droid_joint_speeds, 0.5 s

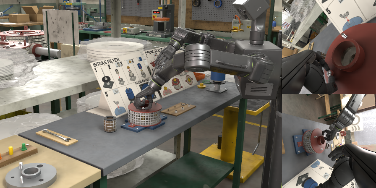R joints 95 59 -78 124 82 -57 -21, 491 -124 232, 53 -9 -84, 16 99 0, 72, tips 13 -3 104, 18 82 105, 4 81 105, -11 82 102, -23 82 89. L joints 109 34 -121 108 58 -66 80, 556 144 84, -1 18 -98, -100 1 2, 6, tips 15 -26 91, 15 -52 91, 6 -36 57, -8 -34 51, -18 -33 46. Torso joints 643. Base. Camera 388 1690 614, 11 -95 -28, -99 -12 1

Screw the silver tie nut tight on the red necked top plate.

[0.00, 0.00, 0.00, 0.00, 0.00, 0.00, 0.01, 0.10, 0.000, 0.000, 0.000, 0.000, 0.000, 0.000, 0.000, 0.000, 0.000, 0.000, 0.000, 0.000, 0.000, 0.000, 0.000, 0.28, -0.07, -0.36, 0.08, 0.06, 0.42, -0.06, 1.00, 0.002, -0.036, -0.019, 0.006, 0.031, -0.016, -0.001, 0.001, 0.001, 0.000, -0.001, 0.002, 0.000, 0.000, 0.002, 0.000, 0.000, 0.000, 0.000]
